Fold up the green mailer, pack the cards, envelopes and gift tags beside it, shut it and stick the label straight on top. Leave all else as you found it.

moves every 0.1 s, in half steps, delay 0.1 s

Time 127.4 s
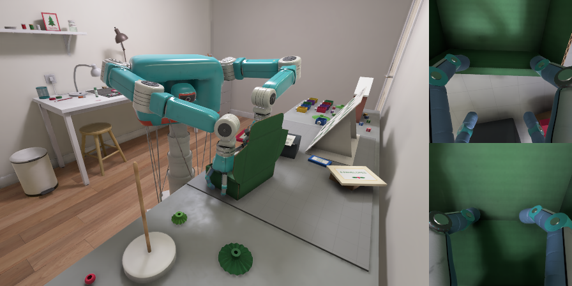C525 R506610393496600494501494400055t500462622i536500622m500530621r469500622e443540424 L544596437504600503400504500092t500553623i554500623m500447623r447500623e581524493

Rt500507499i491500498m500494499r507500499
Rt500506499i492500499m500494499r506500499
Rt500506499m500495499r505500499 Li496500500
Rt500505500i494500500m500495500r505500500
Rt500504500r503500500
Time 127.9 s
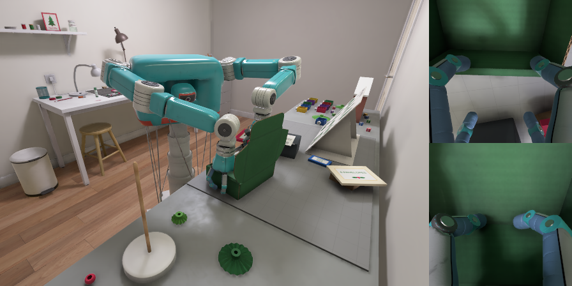C525 R506610393496600494501494400038t500470621i528500621m500522620r478500620e443540424 L544596437504600503400504499092t500553623i553500623m500447623r447500623e581524493

Rt500502501i497500500m500499501r501500501
Ri499500500m500501501r499500501
R500496500501500498500t500504500i495500499m500498500r502500500 L497486501
R504494498505500496500t500504499i494500499m500496499r504500499 L496466500
R506494494508502493500t500506498i492500498m500494498r506500498 L482460499t500495500i499500500m500505500r505500500
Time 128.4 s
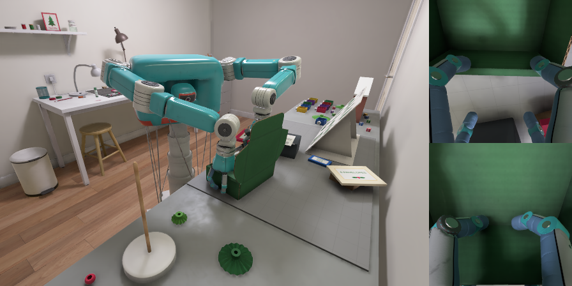C525 R506610393497600495501495400033t500474622i525500622m500520621r480500621e443541424 L544594437504600503400504499092t500553623i551500623m500447623r447500623e581522493

R508494493508502493500i493500498m500494498r506500498 L461476503497500501500i501500500
R508494493508502493500t500503500i495500499m500497500r504500500 L438488503495502501500m500506500
R507492495508502493500t500501501i498500500m500499501r501500501 L416490505493502500500t500498500m500504500r504500500
R503492495506502494500t500500501 L406492499493502500500t500498500r503500500
Rt500501500i497500499m500498500r503500499 L403494488492502502500t500503500i499500500m500501500r501500500
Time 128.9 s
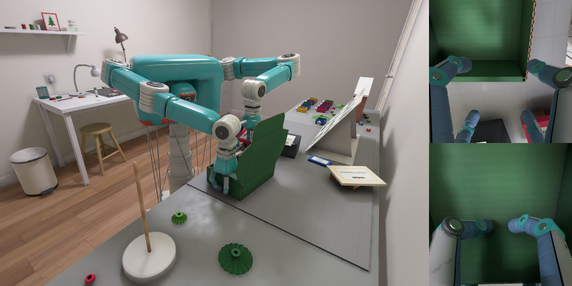C525 R508609391503600503498503400025t500478621i522500622m500517621r483500621e447542429 L529589437504600499400504500082t500548623i551500623m500453623r452500623e575521487

R500498500t500502500i496500499m500497499 L409498473t500488499i477500498m500521497r521500497
L416502458495500501500t500498500i496500500m500501500r501500500
Rt500502500i496500499r503500499 L423506446493500500500t500490499i487500499m500512499r512500498
Ri496500499 L429508436492502502500t500504500i506500501m500491501r491500501
Rt500502500i496500499m500497500r504500500 L439510437492502502500
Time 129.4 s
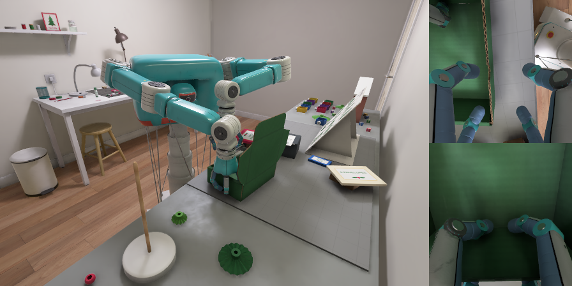C525 R508609390503600503498503400022t500480622i521500622m500515621r484500621e448542429 L506590426502600494400502501065t500541623i540500623m500462622r462500622e559524473

Ri496500499 L455510446493502500500
Rr504500499 L472506465495502501500i503500500
Rt500503500i495500499m500496499r504500499 L487500486
Rt500503499r504500498 L497498498
hold
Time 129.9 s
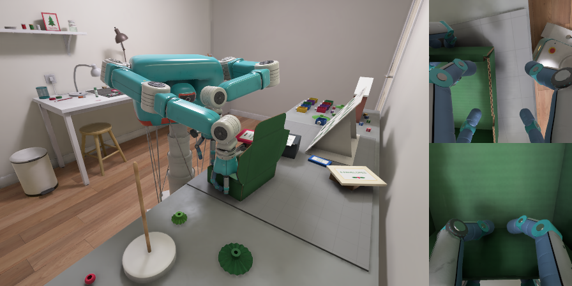C525 R508609390503600503498503400019t500481622i519500622m500514621r485500622e448542429 L498592416501599490400501502077t500546623i545500623m500455623r455500623e551526468

Rt500503499i495500499m500496499r504500499
hold
hold
R498496503i496500498m500497499r503500499
hold
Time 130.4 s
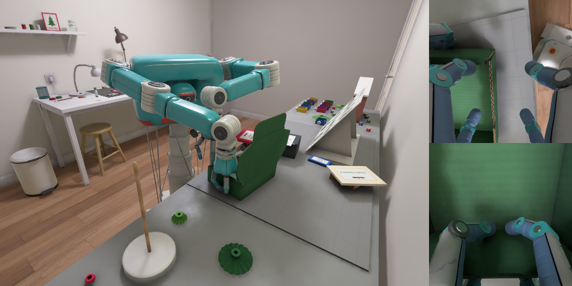C525 R508609390503600503498503400015t500483622i517500622m500512621r487500621e447542428 L498592416501599490400501502077t500546623i545500623m500455623r454500623e551526468

R499496502
hold
hold
L499502497
L498506492
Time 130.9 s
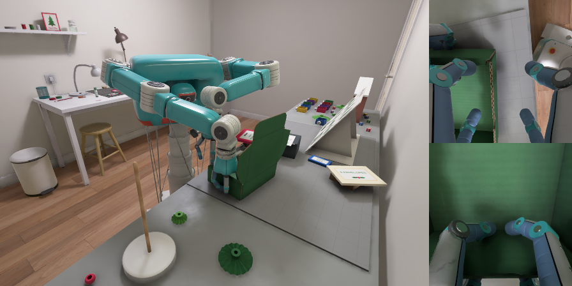C525 R508609391503600503498503400015t500483622i517500622m500512621r488500621e447542428 L498593416501599490400501502077t500546623i545500623m500455623r454500623e551526468

L499510495
L498512499
L499514502
Rt500502499m500496498 L501516503
Rt500503499i495500498m500495498r504500498 L501520503
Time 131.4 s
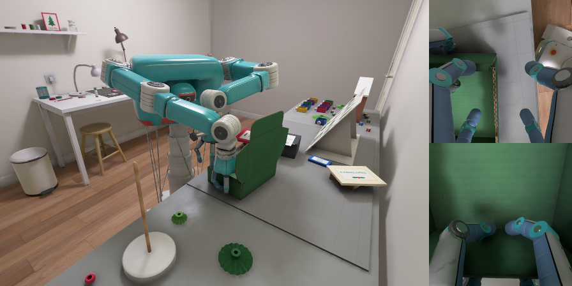C525 R508609391503600503498503400015t500483622i517500622m500512621r488500621e447542428 L497595414500599489400501502077t500546623i546500623m500455623r454500623e550528468

Ri494500498m500494497r505500498 L500522504
Rt500504499i493500497 L501520505
L501516505i496500502
Rm500494497 L501514505505500499500i494500502
Rt500503498
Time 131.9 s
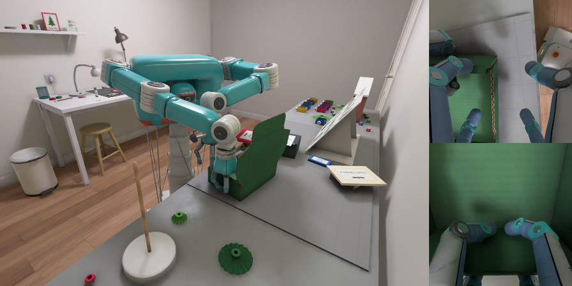C525 R508609391503600503498503400014t500484622i516500622m500511621r488500621e447542428 L497597414500599486400501502077t500546623i549500622m500455623r454500623e550529468

Li493500502
Li493500502
L501512505i492500502
L501498505
L501484505i492500502e495488497
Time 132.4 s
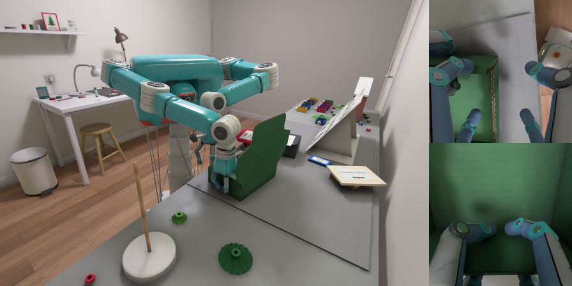C525 R508609391503600503498503400014t500484622i516500622m500511621r489500621e447542428 L497597414501599486400501502077t500546623i548500623m500455623r454500623e550529468

L505478507i491500502e498482499
Ri494500497 L506480510i492500501
L503492506
L501506503i501500499
L501512503i505500499
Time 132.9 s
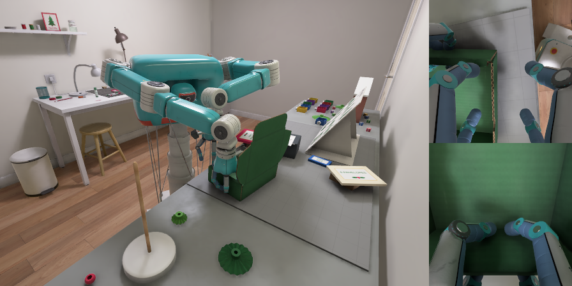C525 R508608391503600503498503400014t500484622i516500622m500511621r489500621e447542428 L498594415501599489400501502077t500546623i540500625m500455623r454500623e551526468

L500514507i506500498
L500514507i506500499
Rt500501500i498499499m500498499r502499499 L499514506i505500499
Ri497499498m500497498r503499498 L500516504i505500499
Rt500502499i495499498m501495497r504499498 L500514504
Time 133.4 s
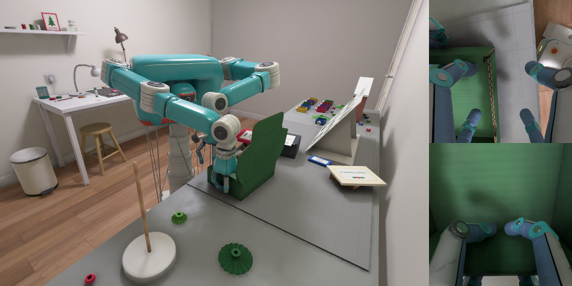C525 R508609391503600503498503400014t500484622i516500622m500511621r488500621e447542428 L499598416501599489400501502078t500546623i545500623m500455623r454500623e551529468

Rt500503498i494499497r505499497 L500508504i504500500
hold
Rt500502499
hold
Rm501494497 Li501500501
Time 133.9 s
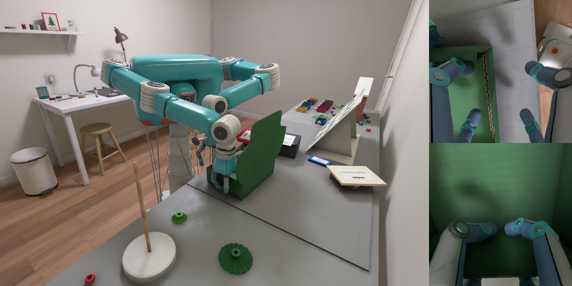C525 R508609391503600503498503400013t500484621i516500621m500511621r488500621e447542428 L499600417501599489400501502078t500546623i548500623m500455623r454500623e552529468

Li500500501
L499496502
L499486502
L499474502500500500500
R499500502499502502500i494499498 L499466502499500502500i501500500
R499506502496502502500m501495497r505499498 L499468502i500500499
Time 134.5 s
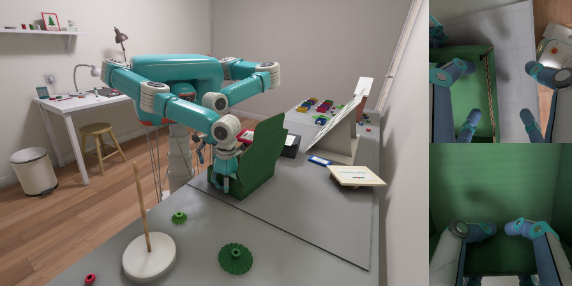C525 R508609391503600503498503400013t500484621i516500621m500511621r488500621e448542429 L499596417500599489400501502078t500546623i547500624m500455623r454500623e552527469

R501508503495500504500i494499498m501495497r505499498 L495478493i499500500
R499508502495500504500i495499498m501495497r505499498 L488488484497500501500
Ri495499498m501495498r505499498 L489496487
Ri495499498m501495498r505499498 L496498495500500500500
Ri495499498m501495498r505499498
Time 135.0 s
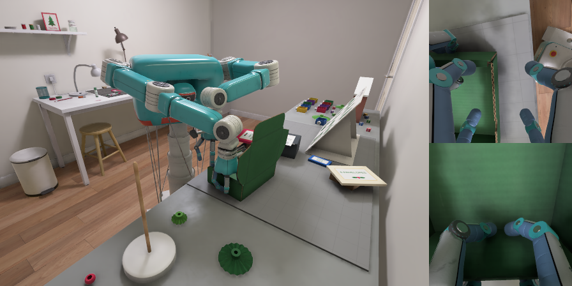C525 R508609391501600500498500400013t500485621i516500621m500510620r489500621e450542432 L497593415500599488400500502078t500546623i546500623m500455623r454500623e550526468

Ri495499498m501495498r505499498
Ri495499498m501495498r505499498
Ri495499498m501495498r505499498
Ri495499498m501495498r505499498 L501498498
Ri495499498r505499498
Ri495499498r505499498
Ri495499498r505499498
Ri495499498r505499498
Ri495499498r505499498
Ri495499498r505499498 L502500501
Ri495499498r505499498 L503504502
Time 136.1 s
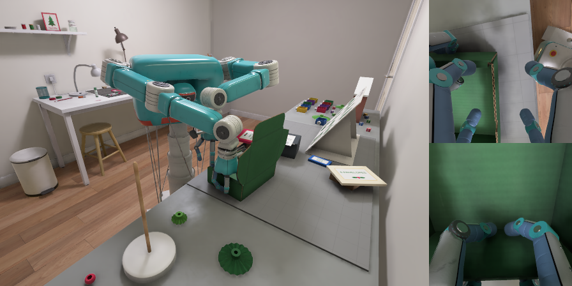C525 R508609391500600500498500400013t500485621i516500621m500510620r489500621e450542432 L497593414500599488400500502078t500546623i546500624m500455623r454500623e550526468

Ri495499498r505499498 L502508504
Ri495499498r505499498 L502510504
Ri495499499m501495498r505499498 L502512501
Ri495499498r505499498 L500516500
Ri495499498r505499498 L501522503
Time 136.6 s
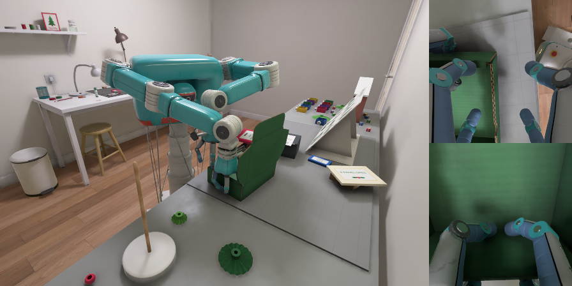C525 R508609391501600500498500400013t500484621i516500621m500510620r489500621e450542432 L498596415500599487400500502078t500546623i545500623m500455623r454500623e551527468

Ri495499498m501495498r504499498 L500526507
R499506502i494499498m501495498r504499499 L500528507i501500501
Ri494499498m501495498r504499499 Li500500502
Ri494499498m501495498r504499499
Ri494499497m501495497r504499498 Li499500503
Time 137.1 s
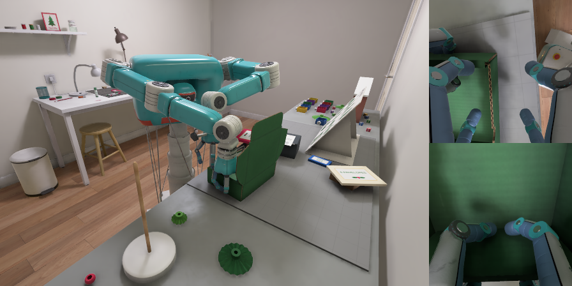C525 R508609391501600500498500400013t500484621i516500622m500510620r489500621e450542432 L497597415500599484400500502078t500546623i547500621m500455623r454500623e552528469

Ri494499497m501495497r504499498 Li498500504
Ri494499497m501495497r504499498
Ri494499498m501495498r504499499
Ri494499498m501495498r504499499 Li498500504
Ri494499498m501495498r504499499 Li497500504
Ri494499497m501495498r504499498
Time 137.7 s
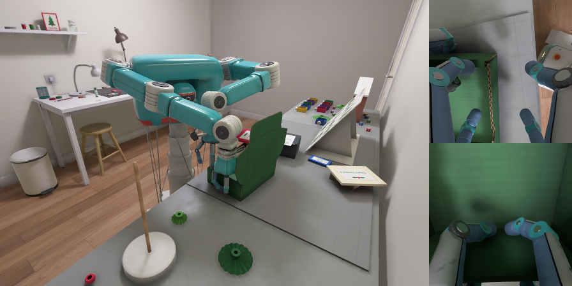C525 R508609391501600500498500400013t500484621i516500622m500511620r489500621e450543432 L497597415500599483400500502078t500546623i547500622m500455623r454500623e552528469

Ri494499497m501495498r504499498
Ri494499497m501495498r504499499 Li496500503
Ri496499498m501497499r503499499
R499498502t500501500i499500500m500499500r501500500
R499494502t500499500i501500500m500501500r499500500 Li496500503
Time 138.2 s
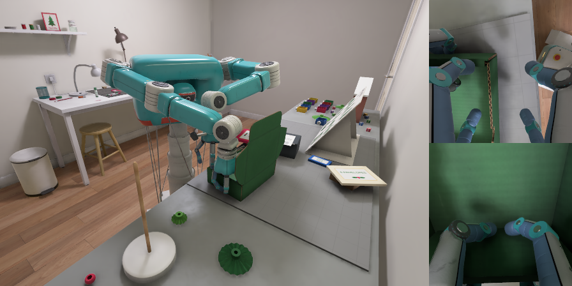C525 R508609391500600500498500400013t500484621i516500622m500511620r489500621e449542431 L497596415500599483400500502078t500546623i547500623m500455623r454500623e552528469

Rt500498500i502500500m500502500r498500500 Li495500503
Rt500496500i503500500m500503500r496500500
Rt500495500i504500500m500505500r494500500 Li495500502
R500496500t500486501i514500501m500519501r481500501
R501492498t500478501i522500501m500526502r468500501 L502530504
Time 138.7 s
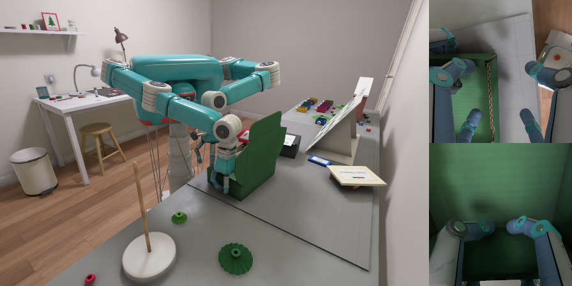C525 R508609391500600500498500400022t500480622i520500622m500515621r484500621e448542429 L497596415500599483400500502078t500546623i547500624m500455623r454500623e552528469

R501488498t500472501i528500501m500531502r466500501 L501534505
R501488498t500474501i527500500m500529501r471500501 L503534506i495500502
R499488497t500483500 Li493500502
Rm500512500 Li491500502
Rr497500500 Li490500502
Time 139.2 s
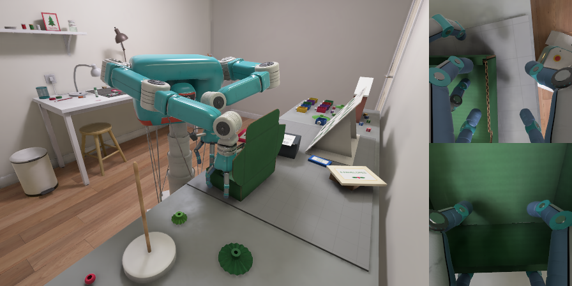C525 R508606391500600500498500400093t500446623i553500623m500552623r446500623e447540428 L497597415499598482400500503078t500546623i550500623m500455623r454500623e552528469

R501500498 Li489500502
hold
Li488500502
hold
L507524504i487500502
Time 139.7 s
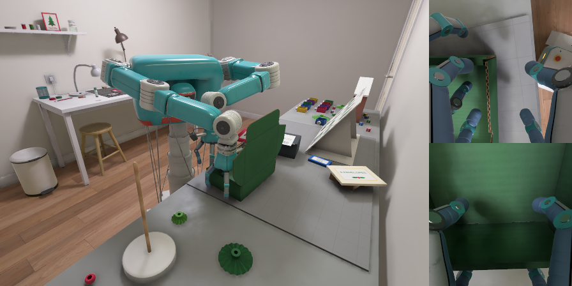C525 R508606391500600500498500400097t500445623i555500623m500555623r445500623e447540428 L497597415499598482400500503077t500546623i549500623m500455623r454500623e552528469

L507514504i487500501
L507506504i487500501
L504498505i488500501
L501490505
L501484505i491500500
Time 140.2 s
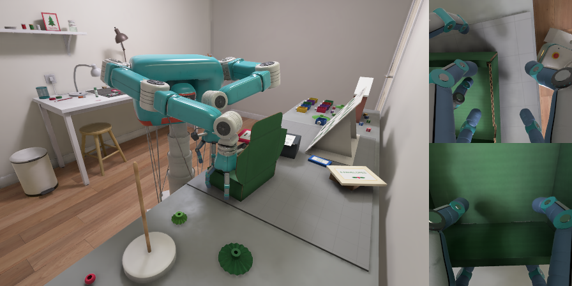C525 R508606391500600500498500400097t500445623i555500623m500555623r445500623e447540428 L498596415500599486400500502077t500546623i540500624m500455623r454500623e552527469

L502474513i500500499
L507466525i507500499
L507472525i509500499
L504486514
Li504500500
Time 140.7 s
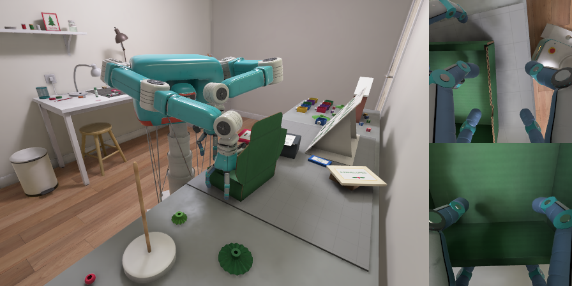C525 R508606391500600500498500400097t500445623i555500623m500555623r445500623e447540428 L499590419500599488400500502078t500546623i543500623m500455623r454500623e555523470

hold
hold
L507496516500498500500i501500500
L521492535502492501500
R499480502 L538490559503490502500
R498454503 L548490576504490500500
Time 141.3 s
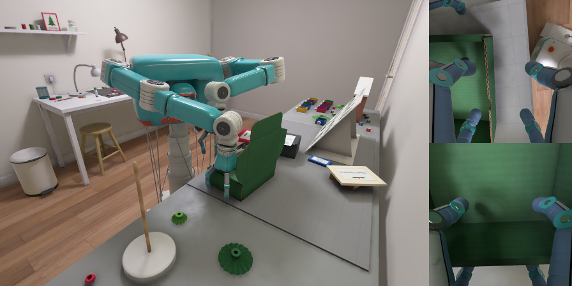C525 R508606391500600500498500400097t500445623i555500623m500555623r445500623e447539427 L502589424500599489400500498078t500546623i545500623m500455623r454500623e561522474

R495436504 L554490587504490500500
R494434506 L555490589506490501500
R497452505 L540492567503492502500e553504549
R498476503 L517496531502496501500e525538521
Le512562507
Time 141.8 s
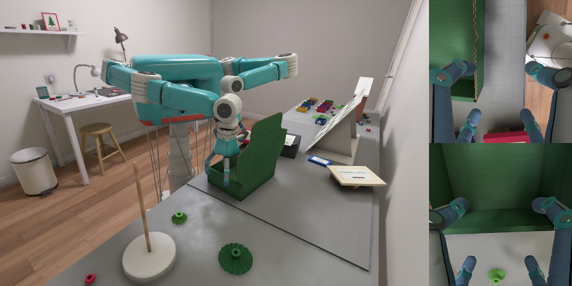C525 R508593392500600500498500400097t500445623i555500623m500555623r445500623e442532422 L515587444500600492400499490078t500546623i546500623m500455623r454500623e575523486

Le501570498
Le501570503
Le496576502
Le490568501
R491486504500502500500t500511500i491500500m500492500r509500500 L510500522503498499500
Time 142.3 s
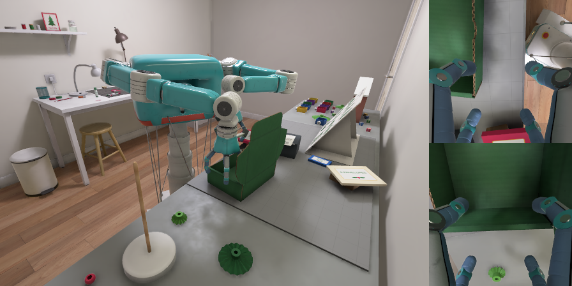C525 R508592391500600500498500400097t500445623i555500623m500555623r445500623e442532423 L515587443500600492400499490078t500546623i546500623m500455623r454500623e575542487

R478460506500506500500t500515500i488500500m500489500r512500500 L533496556503494499500
R456446509500508500500t500513500i488500500m500489500r512500500 L549496579502490501500
R432446514500510500500t500506500i488500500m500489500r512500500 L554498587503490502500
R410452515500510500500i488500500m500488500r512500500 L554502587504490500500
R398458517502510501500t500501500i488500500m500488500r512500500 L552506586504490500500
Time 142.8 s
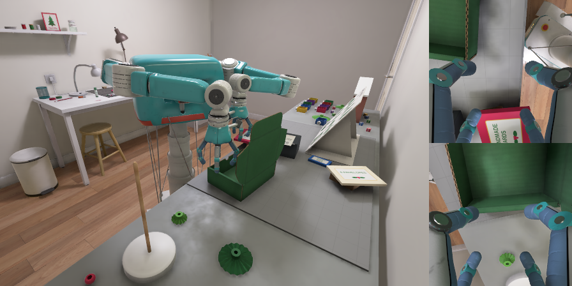C525 R496582393501600500491500400071t500459623i542500623m500543623r458500623e423523411 L526587460500600495401499484078t500546623i546500623m500455623r454500623e587542504

R393464521502510501500t500510500i489500500m500488500r511500500 L554510587504490500500
R393466521502510501500t500512500i495500500m500494500r505500500 L556512588504490500500
R407470518500508500500t500511500i495500500m500494500r505500500 L548512574504490500500
R434478515t500503499i493500498m500492498r507500498 L530506547
R455486511502504501500t500502500i498500500m500497500r502500500 L516504528503496499500e505506535
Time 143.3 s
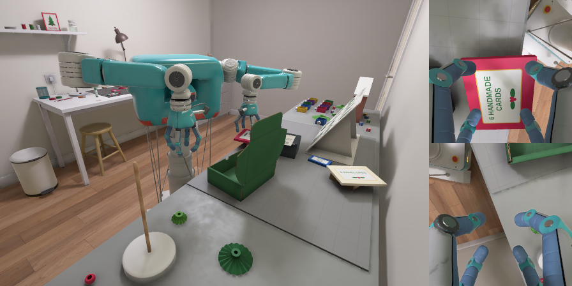C525 R470574398501600499482500402047t500470623i530500623m500530624r470500623e396517405 L539591481500600498403499475078t500546623i546500623m500455623r454500623e596538529

R461488508t500504499i496500499m500495499r504500499 L511502518503496499500e500536523
R461486508502504501500t500502500i501500501m500502500r499500501 L507502516e488592521
R454484508500504500500 L510500519502496501500e474628524
R430476513500506500500i502500501 L510500515e476594518
R409470517500508500500r499500500
